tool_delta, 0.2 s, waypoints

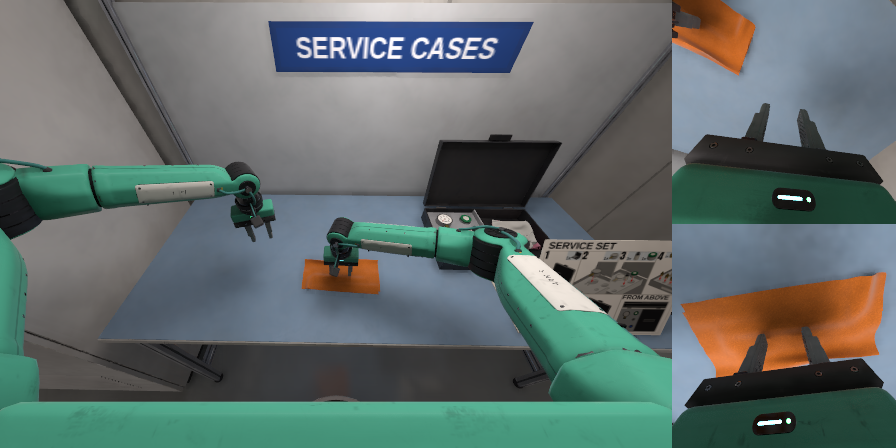R 18 692 432, 1 100 0, -100 1 4, 50. L -232 530 461, 0 100 0, -96 0 -29, 41. Base. Head 0 46. Camera 721, 0 72 69, 100 0 0

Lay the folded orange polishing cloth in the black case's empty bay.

R500500507500500500500 L500500500 B500500500 E500500
